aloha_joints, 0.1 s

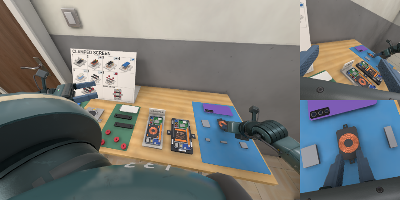R joints 50 36 -62 97 -139 63 33, 569 -128 40, 54 23 -81, 38 -92 -1, 24. L joints -39 20 74 125 126 -73 132, 258 431 250, 87 -49 -7, -48 -86 17, 110. Torso joints 432. Base. Camera 98 45 513, 61 40 -68, 55 -84 0
[-0.680, 0.355, 1.284, 2.177, 2.200, -1.267, 2.296, 1.00, 0.869, 0.636, -1.085, 1.691, -2.434, 1.098, 0.570, 0.22, 0.432, 0.000, 0.000, 0.000]

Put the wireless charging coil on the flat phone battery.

[-0.680, 0.355, 1.283, 2.177, 2.200, -1.267, 2.296, 1.00, 0.869, 0.631, -1.089, 1.688, -2.445, 1.100, 0.573, 0.19, 0.432, 0.000, 0.000, 0.000]
